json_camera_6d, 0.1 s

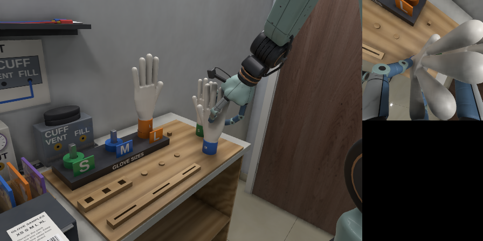R 114 -13 767, -42 65 63, 65 -26 71, 46, tips 0 -31 146, 27 16 146, -27 15 146. Camera 424, 7 -91 -40
{"arm": {"position": [0.114, -0.013, 0.767], "rotation": [-0.630, -0.709, 0.316, 0.651, -0.261, 0.713], "gripper": 0.046, "thumb": [0.000, -0.031, 0.146], "index": [0.027, 0.016, 0.146], "middle": [-0.027, 0.015, 0.146]}}

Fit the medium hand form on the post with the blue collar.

{"arm": {"position": [0.113, -0.010, 0.768], "rotation": [-0.630, -0.710, 0.316, 0.651, -0.261, 0.712], "gripper": 0.037, "thumb": [0.000, -0.029, 0.145], "index": [0.025, 0.015, 0.145], "middle": [-0.024, 0.014, 0.145]}}
